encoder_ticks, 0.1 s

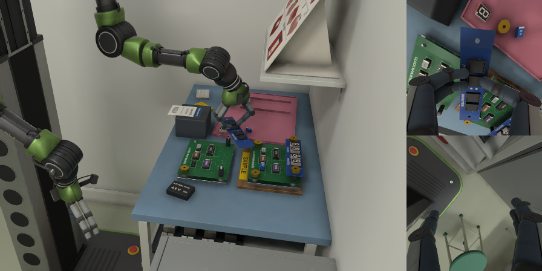R joints 1 -37 91 19 -71 31, 147 -205 723, 26 -13 -96, 70 -65 28, 126, tips 0 -75 146, 12 74 147, -12 74 147. L joints -15 4 88 -28 -63 -133, 538 145 888, -1 0 -100, 90 43 0, 18, tips 0 18 129, 12 -17 131, -12 -17 131. Torso joints 767. Base. Camera 601 -958 1503, -13 85 -51, 99 16 2
2057,1625,3087,2269,1239,2398,126,0,-75,146,12,74,147,-12,74,147,1876,2095,3047,1729,1335,534,18,0,18,129,12,-17,131,-12,-17,131,767,0,0,2048

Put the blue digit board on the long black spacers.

2057,1625,3087,2269,1239,2398,126,0,-75,146,12,74,147,-12,74,147,1831,2085,3057,1788,1382,421,3,0,2,119,12,-4,125,-12,-5,125,767,0,0,2048
